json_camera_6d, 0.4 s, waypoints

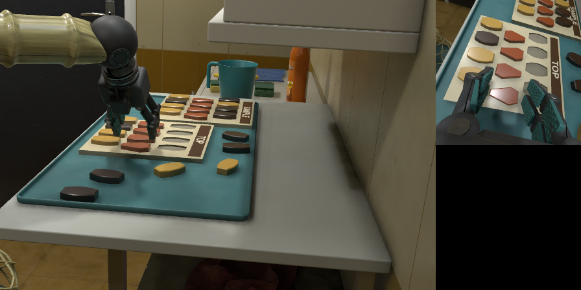R -165 -43 1108, 5 56 83, 99 10 -13, 61. Camera 390, 5 -95 -32
{"arm": {"position": [-0.165, -0.043, 1.108], "rotation": [0.152, -0.823, 0.547, 0.987, 0.098, -0.126], "gripper": 0.061}}

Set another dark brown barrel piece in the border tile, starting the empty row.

{"arm": {"position": [-0.170, -0.037, 1.067], "rotation": [0.519, -0.729, 0.447, 0.802, 0.233, -0.551], "gripper": 0.047}}
